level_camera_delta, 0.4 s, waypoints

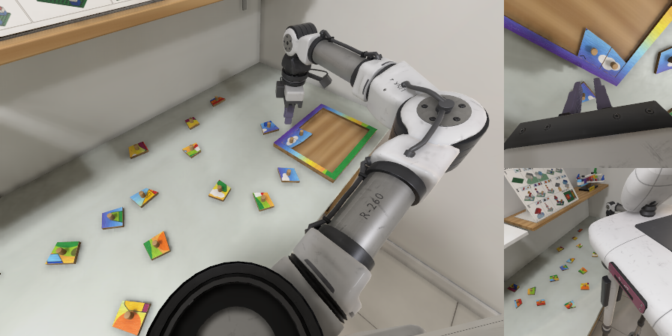R 113 436 564, -1 100 0, -1 0 -100, 23. Base. Camera 507, 0 77 63, 100 0 0

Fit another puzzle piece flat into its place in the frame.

R448513525500500499500 B500500500
